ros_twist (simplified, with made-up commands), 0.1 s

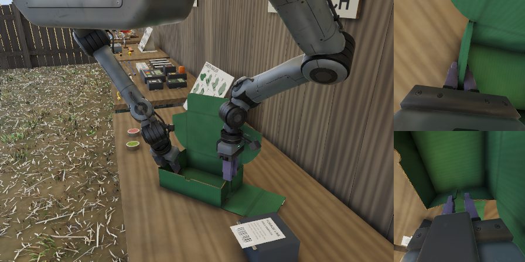R 341 -116 79, -2 0 -100, 100 -7 -2, 26. L 356 112 31, 47 -3 -88, -5 -100 0, 14. Base. Camera -461 -436 611, 80 44 -40, 48 -88 -2

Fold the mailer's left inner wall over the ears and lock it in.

right_twist: {linear: {x: 0.000, y: 0.000, z: 0.000}, angular: {x: 0.00, y: 0.00, z: 0.00}}
right_gripper: {position: 0.028}
left_twist: {linear: {x: 0.000, y: -0.001, z: -0.011}, angular: {x: -0.02, y: -0.03, z: -0.02}}
left_gripper: {position: 0.024}
cmd_vel: {linear: {x: 0.000, y: 0.000}, angular: {z: 0.00}}
